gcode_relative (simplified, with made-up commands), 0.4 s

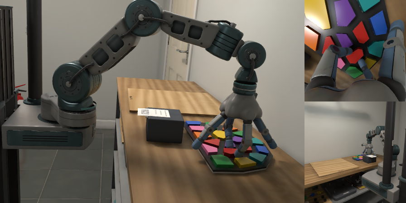R 565 -303 33, 0 0 -100, 2 -100 0, 32, tips 0 -25 158, 118 0 144, 0 26 158, -113 0 147. Base. Camera 187 -1038 359, 17 95 -26, 98 -15 9

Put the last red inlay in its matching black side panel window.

G91 G1 X0.0 Y0.0 Z0.0 A0.0 B0.0 C0.0 S37.9
M100 (thumb) 0.0 -5.5 0.1
M100 (index) 2.2 0.0 -1.1
M100 (middle) 0.0 1.0 -0.9
M100 (ring) -4.3 0.0 -2.2
